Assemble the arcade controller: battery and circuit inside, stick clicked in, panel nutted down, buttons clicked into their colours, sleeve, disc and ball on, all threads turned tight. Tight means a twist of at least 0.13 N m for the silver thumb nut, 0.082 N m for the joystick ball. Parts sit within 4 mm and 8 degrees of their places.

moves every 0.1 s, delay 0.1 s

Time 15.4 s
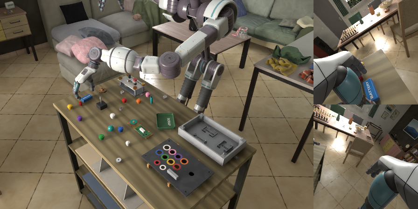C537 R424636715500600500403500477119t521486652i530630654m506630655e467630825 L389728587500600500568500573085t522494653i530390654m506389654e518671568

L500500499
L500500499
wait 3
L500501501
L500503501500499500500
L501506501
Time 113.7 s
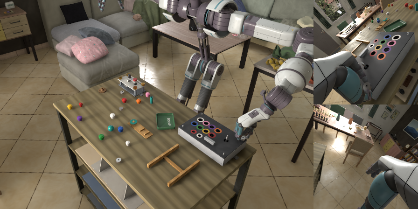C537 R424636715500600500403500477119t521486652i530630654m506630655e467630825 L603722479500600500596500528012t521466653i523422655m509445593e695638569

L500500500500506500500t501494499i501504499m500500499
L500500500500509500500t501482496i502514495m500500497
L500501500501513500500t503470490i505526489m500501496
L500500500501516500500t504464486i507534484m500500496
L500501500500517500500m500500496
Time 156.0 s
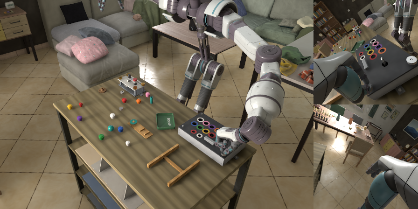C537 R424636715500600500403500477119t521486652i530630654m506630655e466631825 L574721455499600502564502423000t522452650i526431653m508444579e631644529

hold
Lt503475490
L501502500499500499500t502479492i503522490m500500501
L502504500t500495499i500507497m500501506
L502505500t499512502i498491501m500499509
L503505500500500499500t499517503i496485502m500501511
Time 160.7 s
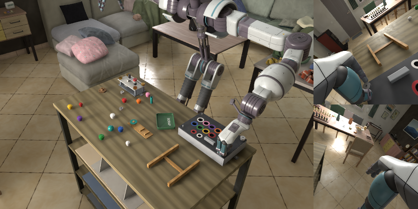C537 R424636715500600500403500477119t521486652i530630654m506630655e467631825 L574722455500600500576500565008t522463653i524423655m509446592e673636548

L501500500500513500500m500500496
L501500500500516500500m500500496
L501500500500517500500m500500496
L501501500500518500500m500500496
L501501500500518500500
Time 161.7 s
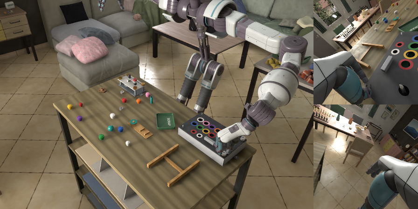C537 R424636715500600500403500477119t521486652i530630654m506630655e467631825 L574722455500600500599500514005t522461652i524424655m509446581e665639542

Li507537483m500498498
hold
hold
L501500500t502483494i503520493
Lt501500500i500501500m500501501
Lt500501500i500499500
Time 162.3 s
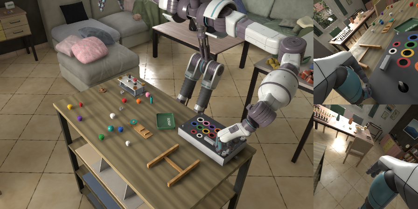C537 R424636715500600500403500477119t521486652i530630654m506630655e467631825 L575722455500600500599500513007t521461652i524423655m509444578e665639542

hold
Lt500501500
Li500501500
Lt500505500i499497499
Lt500506500i499494499m500501506
Li499493499m500502509
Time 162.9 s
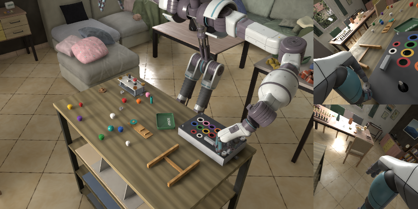C537 R424636715500600500403500477119t521486652i530630654m506630655e466631825 L575722455500600500599500513014t521466653i523419655m509445580e665639542

Lt500502501i499496500m500501510
Li499500500m500500508
Li500501500m500499504
L500499500m500499503
hold
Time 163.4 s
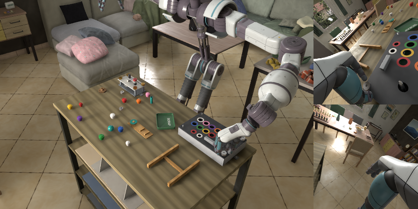C537 R424636715500600500403500477119t521486652i530630654m506630655e467631825 L575722455500600500599500513018t521469654i523415655m509446591e665639542

hold
hold
L499501500t500497500i500501500
L498502499501501500500t500494500i500504500
hold
Lt500495500i500504500
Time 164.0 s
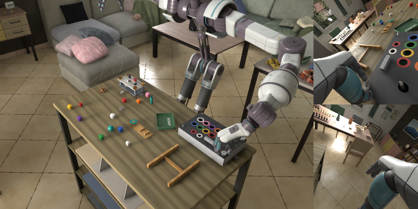C537 R424636715500600500403500477119t521486652i530630654m506630655e467631825 L574722455500600501599500512012t521464654i523418655m509446593e664639542

Lt500500499i501504500
L500500500500501500500i501504500
Li501504500
L500500500500503500500i500504500
L500500500500506500500t500495499i500505498
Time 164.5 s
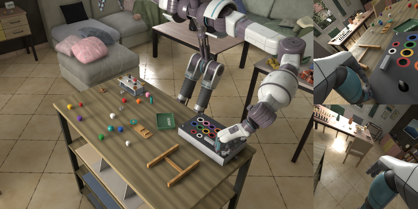C537 R424636715500600500403500477119t521486652i530630654m506630655e467631825 L574722455500600501599500511010t521465653i524422655m509446593e663639542

L500500500500510500500t502480495i503519494m500500497
L500500500500513500500t504468489i506531487m500501496
L500500500500515500500t504465486i507534484
L500500500500516500500t504465486i507535484m500500496
L500500500500517500500m500500496
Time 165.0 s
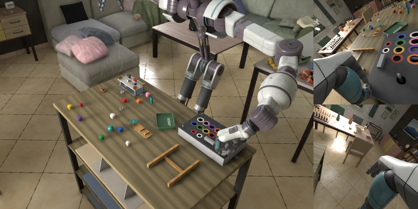C537 R424636715500600500403500477119t521486652i530630654m506630655e467631825 L574722455500600500599500488005t521461652i524425654m509446588e658641539

L500501500500517500500m500500496
L500501499500516500500m500500496
L500501499500516499500
L500501499500516499500m500500496
L500502499501516499500
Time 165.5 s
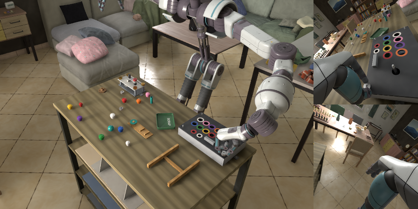C537 R424636715500600500403500477119t521486652i530630654m506630655e466631825 L574722455500600500593500463005t521461652i524425654m509446583e651644535

L500502499501517500500m500499497
L500502499500517500500
L500502499500515500500e479501492
L500502499500510499500
hold
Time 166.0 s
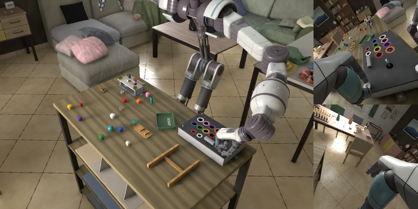C537 R424636715500600500403500477119t521486652i530630654m506630655e467630825 L574722455500600501579501438005t521460652i524425654m509445579e640646531

hold
hold
L500501499500500500500
hold
hold
Lt504470488i506531486m500499499
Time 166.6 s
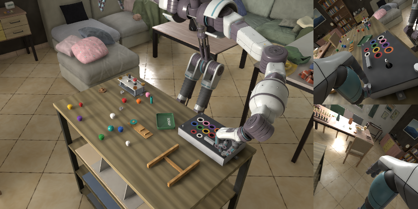C537 R424636716500600500403500477119t521486652i530630654m506630655e467630825 L574721455500600501578501438000t521453650i525431653m509445579e639645531

Lt504474489i505527487
Li506528486
Lt503478491i504523489m500501502
L502505499t501494498i501507497m500499504
Lt500511502i498490501m500501511
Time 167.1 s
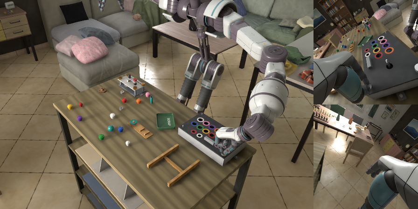C537 R424636715500600500403500477119t521486652i530630654m506630655e467630825 L574721455500600501578501438000t522452651i527431653m509444580e639645531

Lt500516503i497484502m499499509
Lt500519503i496482502m499500507
Lt500521504i497487502m500501505
Lt500522503i499497500
L501503498500499500500t500509501i500502500m500501502
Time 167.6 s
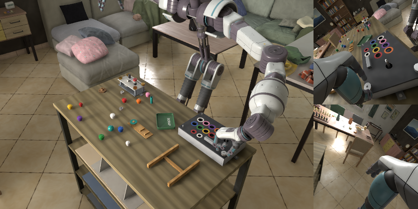C537 R424636715500600500403500477119t521486652i530630654m506630655e467631825 L575722455500600501578500438023t521472654i522413655m509446592e639646531

L500500499500494500500t500498500
L500499501500486500500t500494500
L500499501500471500500t500494500
L501499501500458500500
L502499501500454500500
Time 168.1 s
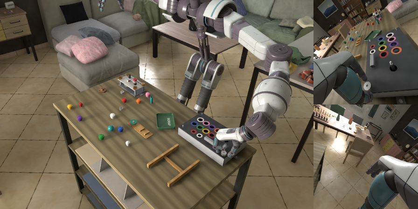C537 R423636715500600500403500477119t521486652i530630654m506630655e467630825 L574722454502600501595499469018t522469654i523415655m508446593e651643535

L501499501500456501500
L500500501499460501500
L499500501499464501500
L499500501499467501500
L499500501499468501500
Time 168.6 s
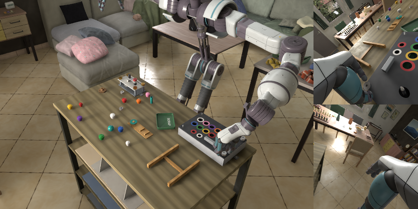C537 R424636715500600500403500477119t521486652i530630654m506630655e467630825 L574722455501600501594498534017t522468654i523415655m508446593e668638544

L500500501499469501500
L499499500499471501500
L500499500499481500500
L499500500
hold
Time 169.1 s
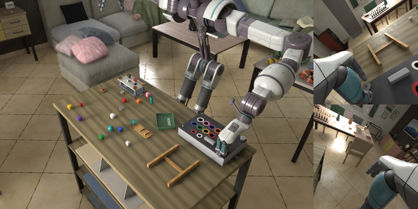C537 R424636715500600500403500477119t521486652i530630654m506630655e467630825 L574722455500600501574499567017t522468654i523415655m508446593e673636547

hold
hold
L501501501t500496500i501504500
L501502501t500495500i501505500
Lt500495500i501505500
L501501500500501501500t499495500i500505500
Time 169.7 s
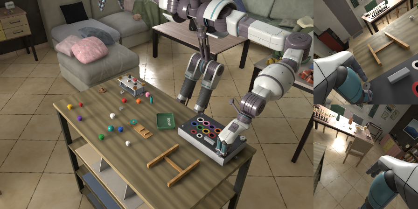C537 R424636715500600500403500477119t521486652i530630654m506630655e467630825 L575722455500600500574499567012t522465654i523419655m508446593e673636548

Lt499495500i500505500
L501501500500501500500t500500499i500503500
L500501500500501500500t501487496i502513496m500500498
L500501500500503500500t503473490i505527489m500501496
L500500500500506500500t504462484i507536483
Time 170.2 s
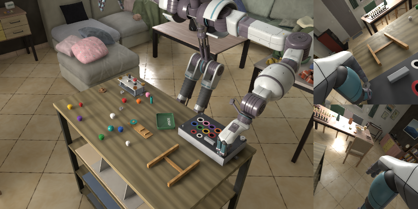C537 R424636715500600500403500477119t521486652i530630654m506630655e467630825 L574722455500600500576500566007t521462653i524423655m508446592e673636548

L500500500500510500500m500500496
L501500500500513500500m500500496
L501500499500516500500t506464485m500500496
L501500499500518500500m500500496
L500500499500518500500
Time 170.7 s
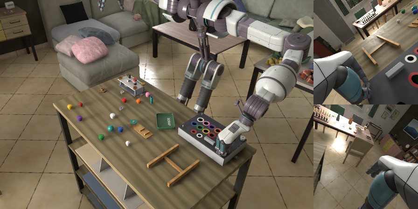C537 R424636715500600500403500477119t521486652i530630654m506630655e467630825 L575722455500600500587500549005t520460653i524424654m508446585e670637546

L500499499500518500500m500500496
L500499499500518500500
L500499499500518500500t507464485m500500497
L501499499500516500500m500499498
L501499499500511500500
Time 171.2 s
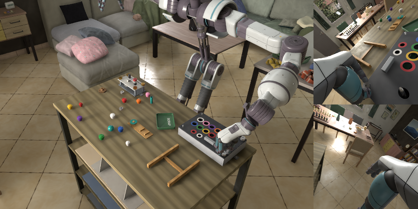C537 R424636715500600500403500477119t521486652i530630654m506630655e467630825 L575722455500600500598500520005t520460653i524424654m509446580e666639543

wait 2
Lm500499499
hold
Lt503481494i503518494
Lt499500500i500501500m500501501
Lt500501500i500499500
hold
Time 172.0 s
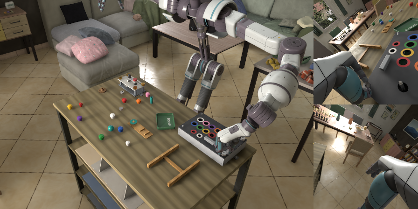C537 R424636715500600500403500477119t521486652i530630654m506630655e467630825 L575722455500600500599500513008t521461653i524422655m509445579e665640542

Lt500501500i500500499
hold
Lt500505500i499497500
Lt500506500i499494500m500501506
Li499493500m500500507
Li499497500m500500509
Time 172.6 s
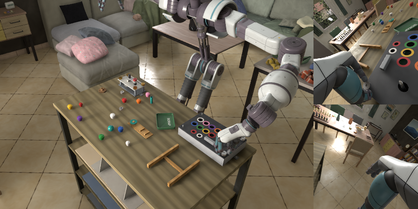C537 R424636715500600500403500477119t521486652i530630654m506630655e467630825 L575722455500600500599500513014t521466653i523418655m509446581e665640542

Li500501500m500500506
L499499500i500502500m500500506
Lm500500503
Lm500500502
hold
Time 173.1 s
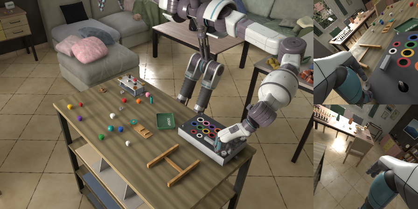C537 R424636715500600500403500477119t521486652i530630654m506630655e467630825 L575722455500600500599500513017t521469653i523415655m509446592e665640542

hold
Lt500497500i500502500
L500500500501501500500t500496500i500504500
Lt500496500
L500500500500501500500t500496500i500504500
Lt500497500i500504500
Lt500497500i500504500
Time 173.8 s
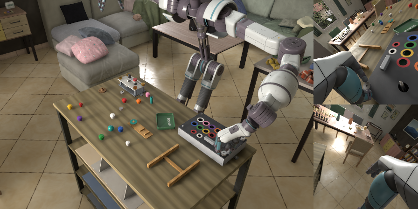C537 R424636715500600500403500477119t521486652i530630654m506630655e467630825 L575722455500600501599500512010t521464653i523420655m509446592e664640542

L500500500500501500500t500496500i500504500
L500500500500503500500t501500500i500501500
L500501500500506500500t501487496i502514495m500500499
L500501500500510500500t503473490i505527489m500500496
L500501500500514500500t504464485i507536484
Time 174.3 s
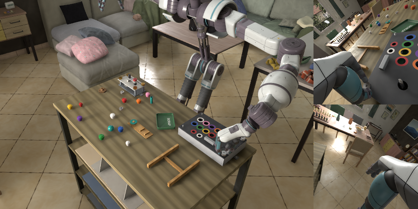C537 R424636715500600500403500477119t521486652i530630654m506630655e467630825 L575722455500600500600500504005t522460653i524423654m509446591e662641541

L500500500500516500500t504466486m500500496
L500501500500517500500t504466486m500500496
L501505499501517499500t504475490i505526488m500500496
L501505499501514499500t504474489i505526487m500500496
L501505500500509499500t504474488i506527487m500500496
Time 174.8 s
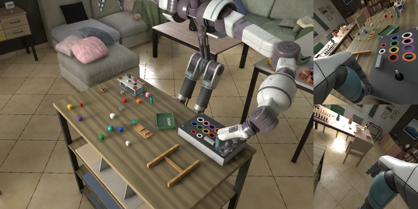C537 R424636715500600500403500477119t521486652i530630654m506630655e467630825 L574721455500600501597501477000t522452651i525430653m509446584e655644537

L501505500500506499500i505528486m500500496
L501505500500506499500
L501505500500506499500m500499497
L501505500500507499500
L502505500500511499500
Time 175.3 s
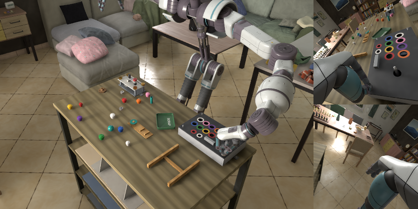C537 R424636715500600500403500477119t521486652i530630654m506630655e467630825 L574721455500600501594501467000t523452651i526431653m509445579e651645536

L502505500500514500500
L502505500500510499500
L502505500500505499500
hold
L502505501
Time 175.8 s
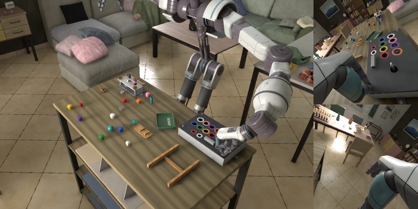C537 R424636715500600500403500477119t521486652i530630654m506630655e467630825 L574721455499600501589501455000t523452651i526431653m509445579e647647534

hold
hold
L500501499500500500500
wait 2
L501501500
L500500500
hold
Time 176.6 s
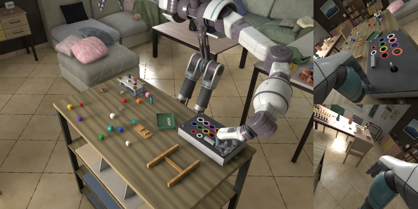C537 R424636715500600500403500477119t521486652i530630654m506630655e467630825 L574721454499600501589501455000t524452651i526431653m509445579e647647534

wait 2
L501502500i504527486m500499500
L502504501500501499500t501485494i502516493m500500503
Lt499503500i499498499m500500507
Lt498516503i497486502m500501513
Lt498518503i497484502m500501510
Lt498520503i497483503m500500507
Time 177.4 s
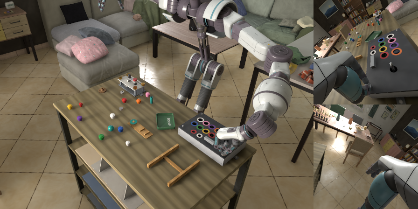C537 R424636715500600500403500477119t521486652i530630654m506630655e467630825 L574721455500600501589500454000t523454651i524424653m509446589e646647534

Lt499520503i499494501
Lt500506500i500499500
Lt500498500i500502500
Lt500495500
hold
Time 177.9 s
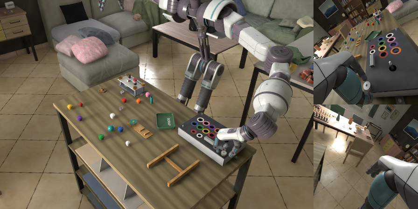C537 R424636715500600500403500477119t521486652i530630654m506630655e467630825 L575722455500600501589500454020t521470653i523415655m509445593e646647534

Lt500498500
hold
hold
L500500500500494500500
L500500500500486500500
L501500500500471500500
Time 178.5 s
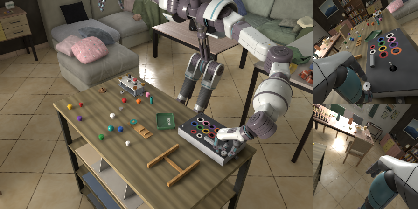C537 R424636715500600500403500477119t521486652i530630654m506630655e467630825 L574722455501600501591500459018t521468653i523415655m509445593e649646535

L501500501500459500500
L502499502500455500500
L501499502499458501500
L499500501499462501500
L498500500499465501500
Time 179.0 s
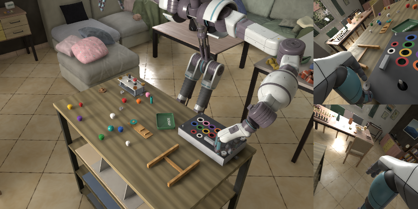C537 R424636715500600500403500477119t521486652i530630654m506630655e467630825 L575722455501600501597499523018t521468653i523415655m509445593e667639544

L499500500499467500500
L500500500499469500500
L500500500499477501500
L499500500499488501500
L500500500
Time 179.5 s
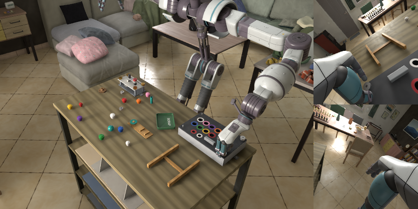C537 R424636715500600500403500477119t521486652i530630654m506630655e467630825 L574722455500600501575499566018t521468653i523415655m509445593e672636547

hold
hold
L501501500t500498500i500504500
L501502501t500495500i501506500
L501502500500501500500t500495500i501507500
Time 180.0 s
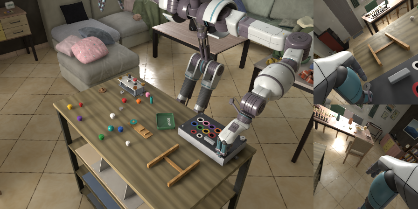C537 R424636715500600500403500477119t521486652i530630654m506630655e467630825 L575722455500600501574500567016t521468653i523417655m509445593e673635548

L500501500t500495500i501507500
Lt500495500i500501500
L500500500500501500500t500494498i501508498m500500499
L500500500500502500500t502480493i504522492m500500496
L500500500500503500500t503467487i506534485
